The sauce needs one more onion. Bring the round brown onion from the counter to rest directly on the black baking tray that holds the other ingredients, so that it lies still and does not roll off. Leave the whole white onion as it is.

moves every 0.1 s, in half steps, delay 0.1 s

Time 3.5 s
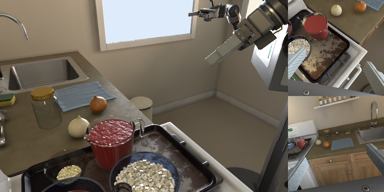C527 R583532567416507445445498584110e678577598 L544537363434573517547523585110e637483310

hold
L500512500504504499500
L501530503511510497500e498542474
L500554508519516493500e488570459
L496574513524522491500e476594449
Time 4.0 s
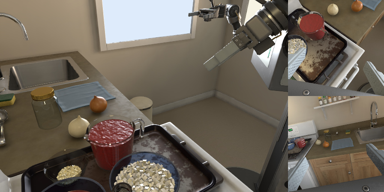C527 R583532567417507445445498584110e678577598 L544540363436573523551518584110e637487308

L488588526528526490500e458604452
L476596538529524488500
L462594549524518484500
L451588558518512483500
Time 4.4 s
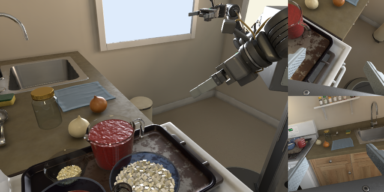C527 R583531566417507445445498584110e678577598 L541558369447571547565498576110e629506299

L440574565511504485500
L432560565507496485500
L428546564500490485500e335662533
L429534560496484486500e325658565
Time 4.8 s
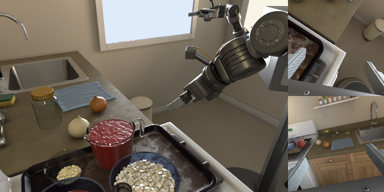C527 R583532567416507445445498584110e678577598 L529572381456572553565485574110e604523298

L429524562491484489500e335610587
L429516560486482490500e359538590
L434510559484480491500e381484587
L433504555482476490500e397442581
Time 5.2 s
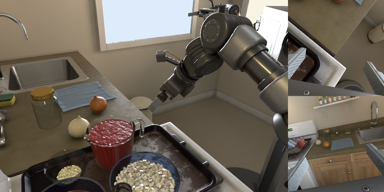C527 R583532567416507445445498584110e678577598 L513578395457580542554485583110e567545316

Re500502500 L430502551480472492500e408416587
L422500549480470492500e415404599
L414498553479470493500e418412615
L408500555478470495500e428418624
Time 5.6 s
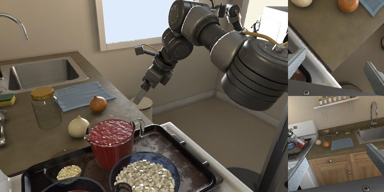C527 R583532566416507446445498584110e678577598 L500578404457586526539492592110e553532330

L404504560484478499500e444426619
L400508559491486501500e459438611
L398508560497492501500e469460601
L399508561501496503500
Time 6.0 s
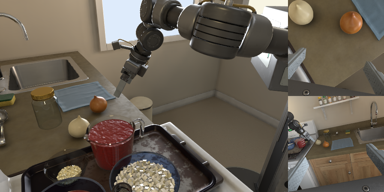C527 R583532567416507445445498584110e678577598 L481579416455589511526501597110e542518354

L408508560
L420508557
L440506544502500501500
L459506531
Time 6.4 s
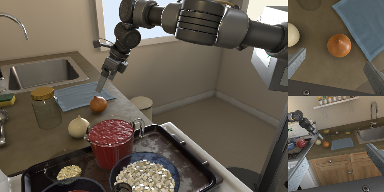C527 R583532567416507445445498584110e678577598 L463580428455589510524501597110e536516374

L478502516
L492502506502500501500
hold
hold
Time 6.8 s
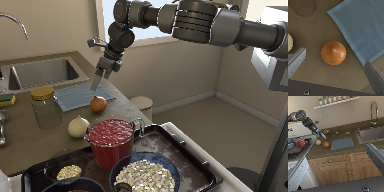C527 R583532567416507445445498584110e678577598 L459581431455588511524500597110e535517382

hold
L498516499
L496534501
L494562500
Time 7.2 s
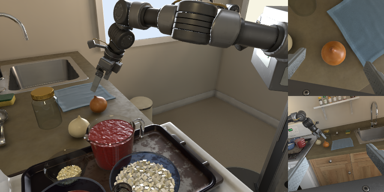C527 R583532567417507445445498584110e678577598 L459583431455588511524500597110e535518382

L491578501500498500492
L489588503
L486582504502500501487
L486572504
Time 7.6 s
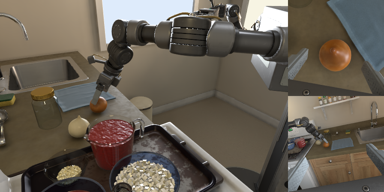C527 R583532567417507445445498584110e678577598 L457598431455588511523500597095e534526384

L487558502
L487540502
L489526501
L495512503
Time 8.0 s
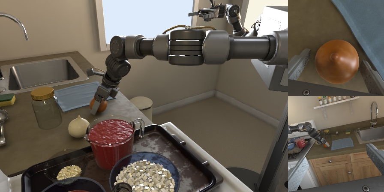C527 R583532567416507445445498584110e678577598 L454609432455588512524499597093e533534387

L499504502
hold
L501500498500500500475
hold
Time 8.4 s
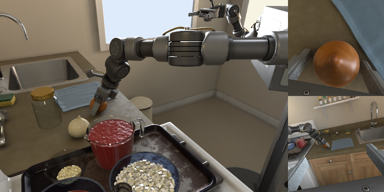C527 R583532567417507445445498584110e678577598 L454610432455588512524499597093e533535388

hold
hold
L500498500500500500493
hold
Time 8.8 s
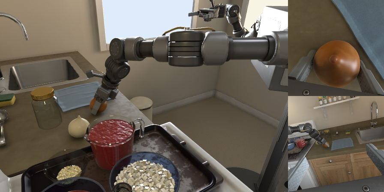C527 R583532567417507445445498584110e678577598 L454610432455588512524499597072e533535388

hold
hold
hold
hold
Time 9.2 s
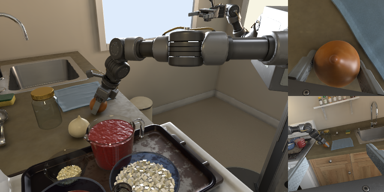C527 R583532567417507445445498584110e678577598 L454610432455588512524499597072e533535388

hold
hold
L505480497
L511458493
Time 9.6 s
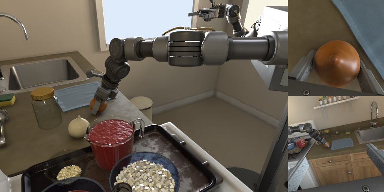C527 R583532567417507445445498584110e678577598 L454610432455588512524499597072e533535388

L529434480500498500500
L549424465500494500500
L567422447501488498500
L579430441501486498500e518450415
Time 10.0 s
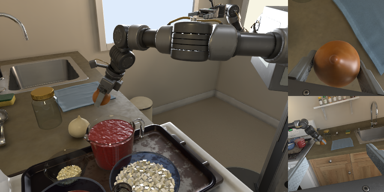C527 R583532567417507445445498584110e678577598 L460597427454588510521500598072e534528379

L587442435499482497500e524454415
L592452432499480497500e531444422
L596466427499478496500e537436428
L596474425499478496500e541430435
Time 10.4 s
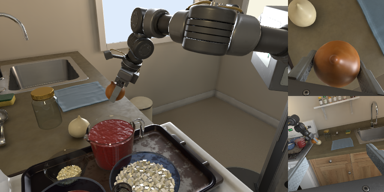C527 R583532567417507445445498584110e678577598 L480585413454589504507500600072e540515358

L597480423499476496500e546428439
L598484421499476496500e549432442
L597488417500476494500e548456440
L592490413499476496500e551464436
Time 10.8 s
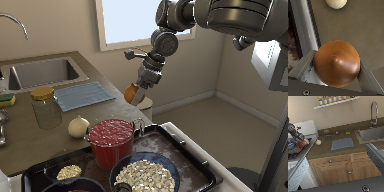C527 R583532567417507445445498584110e678577598 L496582399455589498494499600072e547505349

L585492407499476496500e554472433
L578496403499478496500e558488428
L567504399499480496500e558510420
L548516398499484497500e557530417
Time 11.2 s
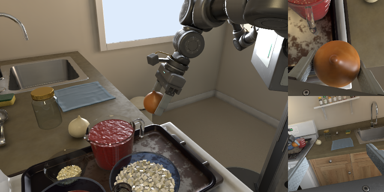C527 R583532567417507445445498584110e678577598 L513581381458590491479500598072e558500335

L524532396499488497500
L502546400501492498500
L488558417
L484560436500498500500
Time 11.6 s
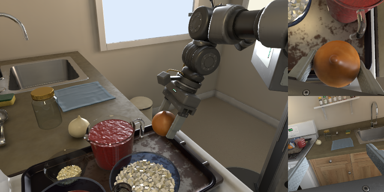C527 R583532567417507445445498584110e678577598 L516588361460591488471500596072e569509319

L488552463
L493540483
L497522497
hold
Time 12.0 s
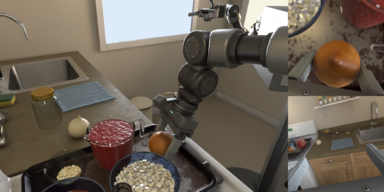C527 R583532567417507445445498584110e678577598 L514598354460591488471500596072e572518314

hold
hold
L502500501
L500506500
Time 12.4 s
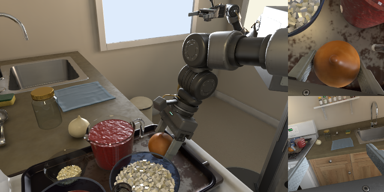C527 R583532566417507445445498584110e678577598 L514598354460591488471500596072e572519314

L500510500
L500512500
L502510501
L502510501
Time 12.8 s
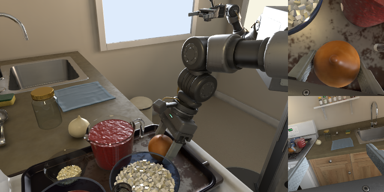C527 R583532567417507445445498584110e678577598 L514601354460591488471500596072e572519314

L500510500
L500512500
L500498500
hold
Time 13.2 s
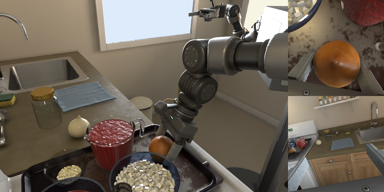C527 R584532567417507445445498584110e678577598 L514602354460591488471500596072e572520314

hold
hold
hold
hold
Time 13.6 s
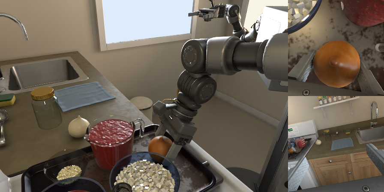C527 R583532567417507445445498584110e678577598 L514601354460591488471500596072e572520314

L500500500500500500510
hold
hold
hold
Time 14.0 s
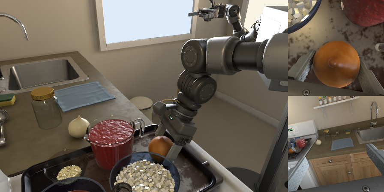C527 R583532566417507445445498584110e678577598 L514601354460591488471500596082e572520314

hold
L500500500500500500491
hold
hold
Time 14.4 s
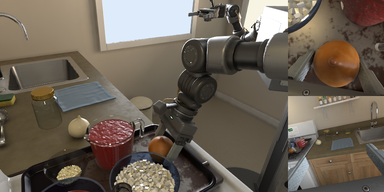C527 R583532567417507445445498584110e678577598 L514601354460591488471500596073e572520314

hold
hold
L500500500500500500520
hold
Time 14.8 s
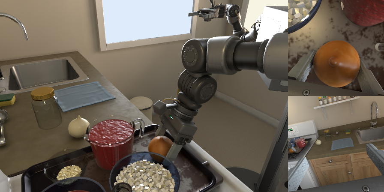C527 R583532567417507445445498584110e678577598 L514601354460591488471500596073e572520314

hold
hold
L502490501
L508476502
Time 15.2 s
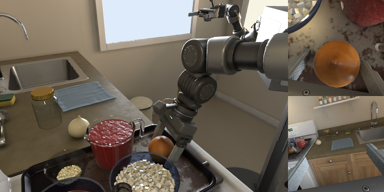C527 R583532567417507445445498584110e678577598 L514601354460591488471500596093e572520314

L517452507
L526430510
L533410516e514456502
L537402522e515430511
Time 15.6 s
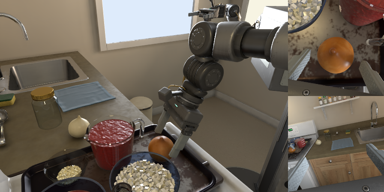C527 R583532567417507445445498584110e678577598 L517591356460591488471500596093e573517313

L538406526498500499517e517414518
L535416528e518414522
L530434526e514430521
L520450523e509446519
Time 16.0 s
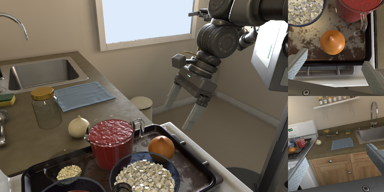C527 R583532567417507445445498584110e678577598 L525573361460591488471500596109e577503316

L512470514
hold
hold
hold
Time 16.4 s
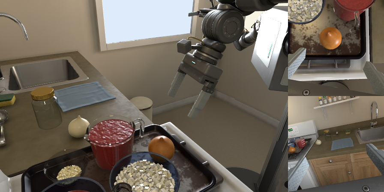C527 R583532567417507445445498584110e678577598 L527568363460591488471500596110e578496318

hold
hold
hold
L499500502
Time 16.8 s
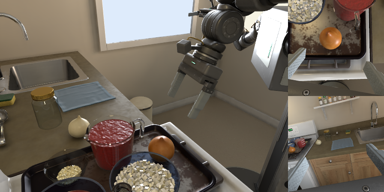C527 R583532567417507445445498584110e678577598 L527568363460591488471500596110e578496318

L499502502
hold
hold
hold
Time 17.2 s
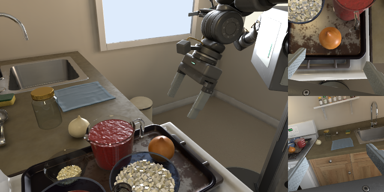C527 R583532567417507445445498584110e678577598 L527568364460591488471500596110e578496319

hold
hold
hold
hold
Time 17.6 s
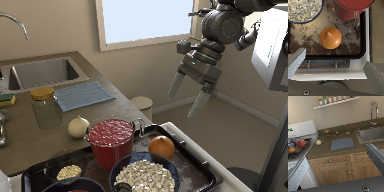C527 R583532567417507445445498584110e678577598 L527568364460591488471500596110e578496319

hold
hold
hold
hold
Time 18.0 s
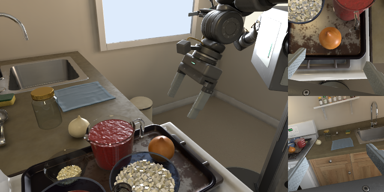C527 R583532567417507445445498584110e678577598 L527568364460591488471500596110e578496319

hold
hold
hold
hold
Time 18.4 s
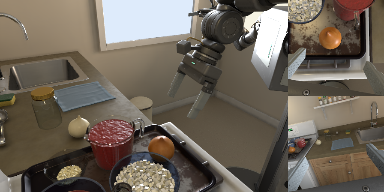C527 R583532567417507445445498584110e678577598 L527568364460591488471500596110e578496319

done
